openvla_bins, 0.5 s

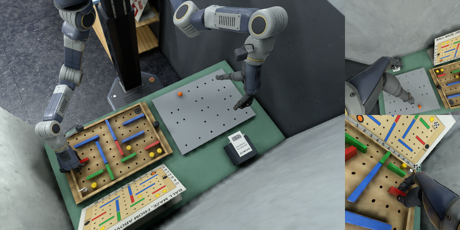R -436 224 940, -6 37 93, 42 85 -31, 9, tips 15 34 125, 24 57 126, 6 58 125, -10 43 55, -22 42 51. L 186 -76 667, -48 23 85, -55 -83 -8, 96, tips 15 12 123, 21 -106 124, 4 -106 125, -13 -107 122, -28 -104 102. Base. Camera 1035, 8 -38 -92

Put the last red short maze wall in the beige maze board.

127 129 130 128 128 128 25 125 110 134 130 138 132 129 136 131 128 128 128 128 128 128 128 128 128 128 128 128 255 128 128 128 128 128 128 128 128 128 128 128 128 128 128 128 128 128 128
